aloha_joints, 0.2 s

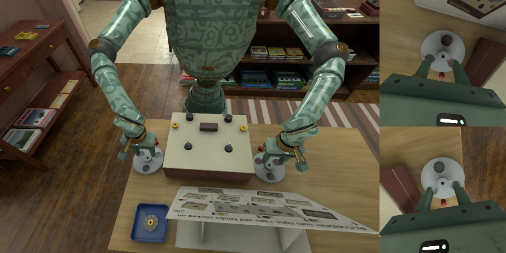R joints 74 31 -84 68 101 -92 65, 568 -229 62, 1 0 -100, 0 -100 0, 51. L joints 72 34 -80 69 100 -93 62, 564 259 61, 1 -1 -100, 1 -100 1, 51. Torso joints 330. Base. Camera 877 -10 671, -59 -7 -80, -9 100 -3
[1.257, 0.602, -1.396, 1.200, 1.746, -1.622, 1.089, 0.46, 1.295, 0.539, -1.460, 1.183, 1.755, -1.605, 1.132, 0.46, 0.330, 0.000, 0.000, 0.000]

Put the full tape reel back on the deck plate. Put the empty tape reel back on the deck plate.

[1.232, 0.584, -1.395, 1.164, 1.719, -1.589, 1.060, 0.46, 1.269, 0.521, -1.458, 1.144, 1.728, -1.572, 1.101, 0.46, 0.330, 0.000, 0.000, 0.000]
